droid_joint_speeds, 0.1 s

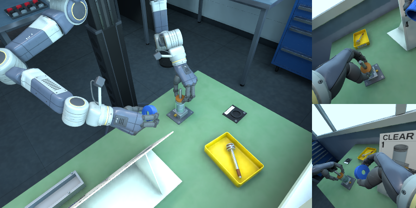R joints 74 75 -101 84 139 -45 -12, 506 -217 200, -15 80 -58, 98 18 0, 46, tips 14 15 124, 23 76 125, 6 77 125, -10 43 56, -22 42 51. L joints -22 16 -9 102 -6 -79 36, 470 -20 110, 0 -26 -97, -100 0 0, 32, tips 15 -23 124, 24 -70 125, 5 -70 124, -10 -43 56, -22 -42 51. Torso joints 621. Base. Camera 901 -481 751, -54 41 -73, 66 75 -7

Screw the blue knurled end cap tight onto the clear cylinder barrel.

[0.00, 0.00, 0.00, 0.00, 0.00, 0.00, 0.00, 0.67, 0.000, 0.000, 0.000, 0.000, 0.000, 0.000, 0.000, 0.000, 0.000, 0.000, 0.000, 0.000, 0.000, 0.000, 0.000, 0.00, 0.00, 0.00, 0.00, 0.00, 0.00, 0.00, 0.63, -0.001, 0.015, 0.000, 0.000, -0.023, 0.001, 0.000, -0.022, 0.001, 0.000, 0.000, 0.000, 0.000, 0.000, 0.000, 0.000, 0.000, 0.000, 0.00]
